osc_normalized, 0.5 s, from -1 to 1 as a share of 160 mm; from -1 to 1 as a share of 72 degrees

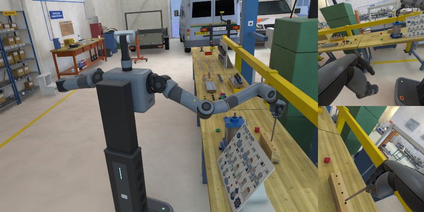R 323 -848 289, 8 -6 -99, 79 -61 10, 2, tips 17 39 123, 24 56 124, 6 58 125, -14 42 56. L 335 380 283, -33 -27 -91, -65 76 0, 15, tips 17 -24 124, 25 -69 125, 6 -44 75, -13 -40 67. Base. Camera -1135 -792 933, 83 41 -38, 42 -90 -7

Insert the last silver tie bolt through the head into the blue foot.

[-0.003, 0.008, 0.452, 0.000, 0.000, 0.000, 0.99, 0.000, 0.000, 0.000, 0.000, 0.000, 0.000, 0.000, 0.000, 0.000, 0.000, 0.000, 0.000, 0.000, 0.000, 0.000, 0.000, 0.000, 0.000, 0.67, 0.000, 0.000, 0.000, 0.000, 0.000, 0.000, 0.000, 0.000, 0.000, 0.000, 0.000, 0.000, 0.000, 0.000, 0.000]
